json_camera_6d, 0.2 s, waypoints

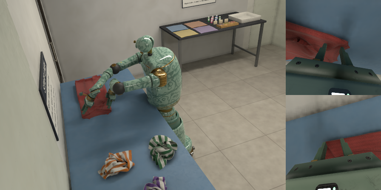R -497 135 2083, -51 81 27, -32 -47 82, 44. L -294 90 2128, -31 88 37, 31 46 -83, 42. Base. Camera 1986, -9 -85 -51
{"right": {"position": [-0.497, 0.135, 2.083], "rotation": [-0.797, -0.336, -0.502, -0.317, -0.474, 0.821], "gripper": 0.044}, "left": {"position": [-0.294, 0.090, 2.128], "rotation": [0.897, 0.144, 0.417, 0.313, 0.460, -0.831], "gripper": 0.042}, "base": [0.000, 0.000, 0.000]}

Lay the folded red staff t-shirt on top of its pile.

{"right": {"position": [-0.496, 0.140, 2.084], "rotation": [-0.794, -0.343, -0.501, -0.316, -0.471, 0.824], "gripper": 0.044}, "left": {"position": [-0.295, 0.096, 2.130], "rotation": [0.897, 0.144, 0.417, 0.312, 0.461, -0.831], "gripper": 0.042}, "base": [0.000, 0.000, 0.000]}
